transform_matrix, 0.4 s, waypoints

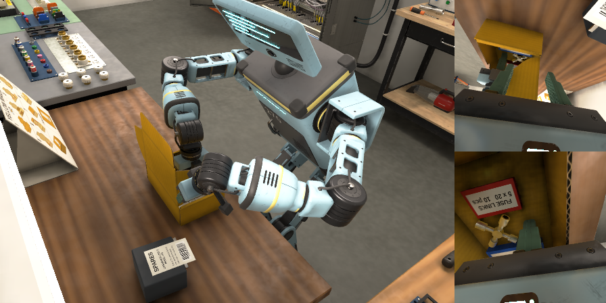R 499 30 816, -1 7 -100, -100 -3 1, 0. L 587 192 954, 1 -55 -83, 100 3 0, 60. Base. Camera 904 826 1688, -43 -64 -63, -85 52 5
right matrix: 0.029 -1.000 -0.008 0.499 -0.997 -0.029 0.070 0.030 -0.070 0.006 -0.998 0.816; gripper: 0.000
left matrix: -0.029 0.999 0.015 0.587 0.834 0.032 -0.551 0.192 -0.551 -0.004 -0.835 0.954; gripper: 0.060
base: 0.000 0.000 0.000

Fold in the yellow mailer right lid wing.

right matrix: 0.028 -1.000 -0.010 0.504 -0.996 -0.029 0.085 0.020 -0.085 0.008 -0.996 0.897
left matrix: -0.026 0.999 0.019 0.578 0.843 0.032 -0.536 0.189 -0.537 0.002 -0.844 0.953; gripper: 0.049
